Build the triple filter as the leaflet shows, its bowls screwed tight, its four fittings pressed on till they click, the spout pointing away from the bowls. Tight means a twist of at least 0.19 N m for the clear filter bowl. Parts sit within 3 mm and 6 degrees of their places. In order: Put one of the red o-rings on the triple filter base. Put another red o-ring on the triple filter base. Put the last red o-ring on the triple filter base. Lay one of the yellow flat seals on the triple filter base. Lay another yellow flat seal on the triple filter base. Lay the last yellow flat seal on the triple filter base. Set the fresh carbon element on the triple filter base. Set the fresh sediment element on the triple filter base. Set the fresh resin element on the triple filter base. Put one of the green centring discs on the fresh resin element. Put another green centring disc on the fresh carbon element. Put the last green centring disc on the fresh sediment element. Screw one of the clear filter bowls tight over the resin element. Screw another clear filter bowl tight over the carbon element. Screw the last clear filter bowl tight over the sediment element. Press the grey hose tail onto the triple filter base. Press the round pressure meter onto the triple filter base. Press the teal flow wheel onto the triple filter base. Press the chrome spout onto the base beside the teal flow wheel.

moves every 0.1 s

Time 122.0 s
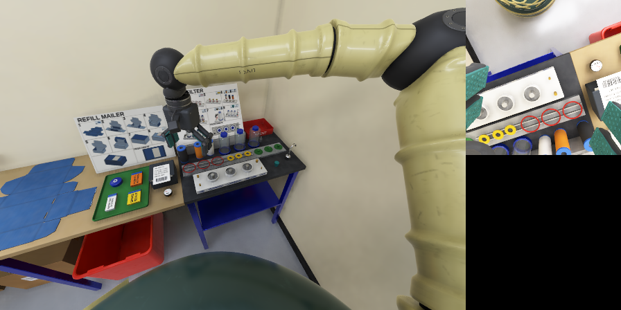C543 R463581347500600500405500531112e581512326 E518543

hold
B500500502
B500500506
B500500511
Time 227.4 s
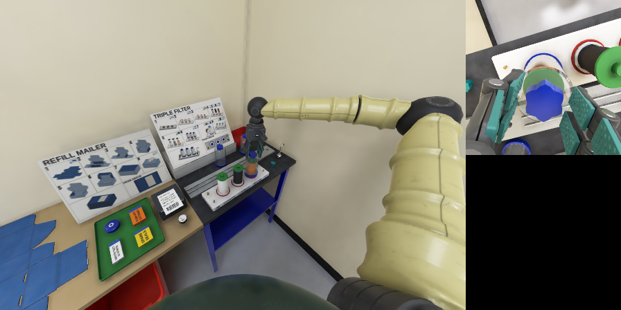C539 R523617402499600500400499491051e629545345 E484539

hold
hold
R500500499500502499500
R500500499500518499500
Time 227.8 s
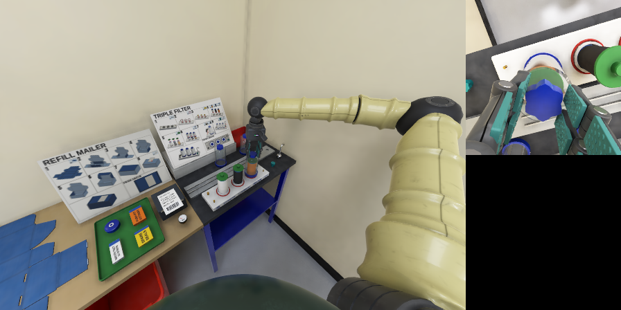C539 R523617402499600500400499492040e629545346 E484539

R500500499500538499500e500498500
R500500499500548499500
R500500500500550499500
R499500500500550499500
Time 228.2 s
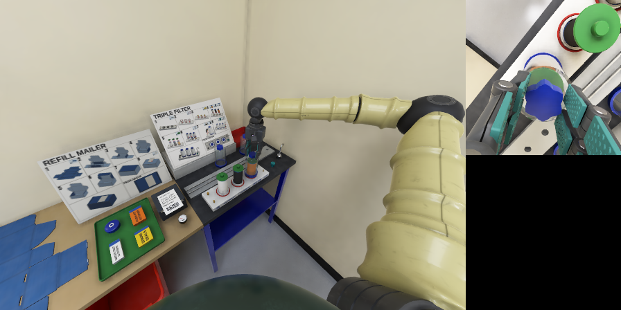C539 R523618402499600500417499555040e629544345 E484539

R499500500500550499500
R499500500499550499500e498495500
R499500500499551500500
R499500500499550500500
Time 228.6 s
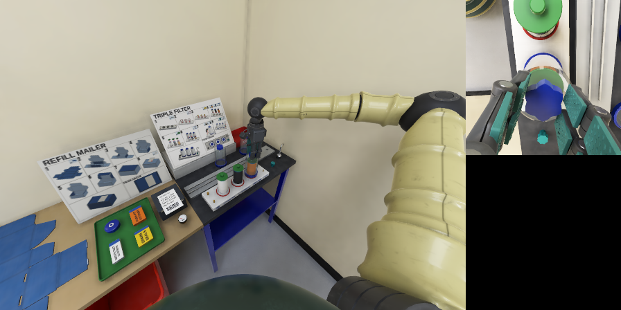C539 R523617402500600501479499598040e628541345 E484539

R498500501499550500500
R498500501499551500500e497496501
R499500501499551500500
R499500501500550500500
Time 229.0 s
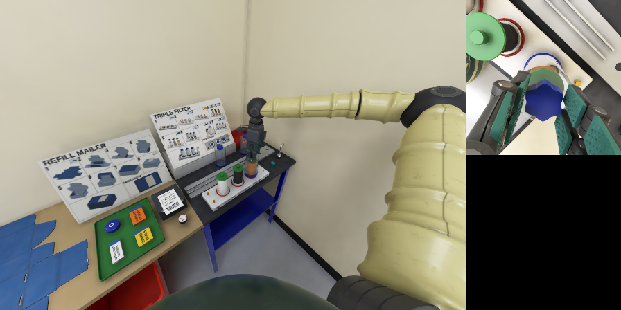C539 R523618401501600500554499584040e627538345 E484539

R499500501500550501500
R499500502500550501500
R499499502499550501500
R499499502500551501500e498495499
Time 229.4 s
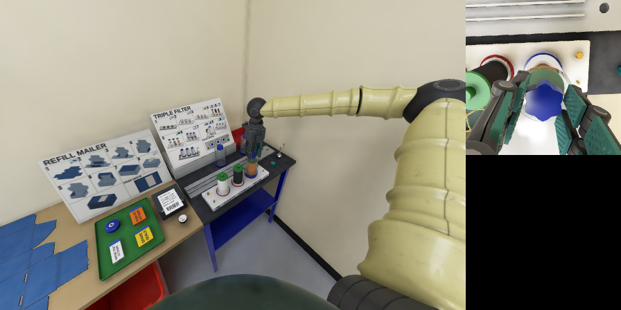C539 R523618401501600500597499523040e626534344 E484539

R500499503500550501500
R500499503500550501500
R500499503501550500500
R500499503501550500500
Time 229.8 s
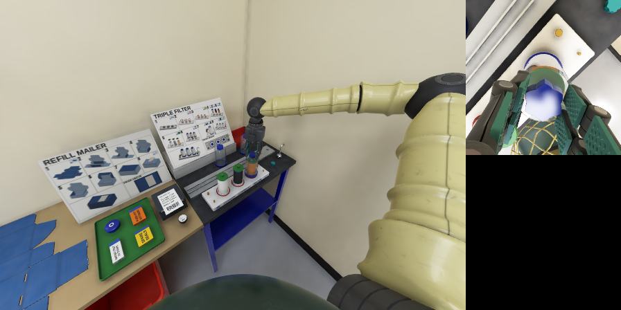C539 R523618401500600499586499448040e624530344 E484539

R501499502501550500500e498493498
R501499502501550500500
R501499502501539500500
R501499502501524499515
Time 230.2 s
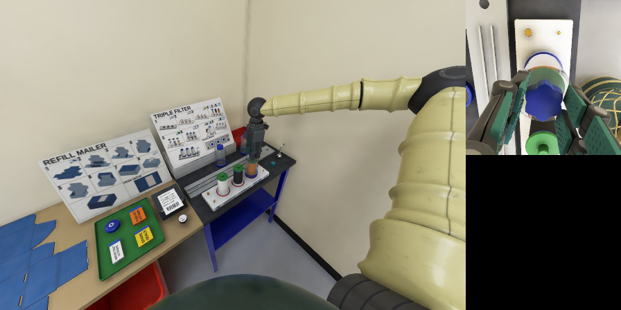C539 R523618401499600499532499405040e623527343 E484539

R501499502501511499512
hold
hold
hold
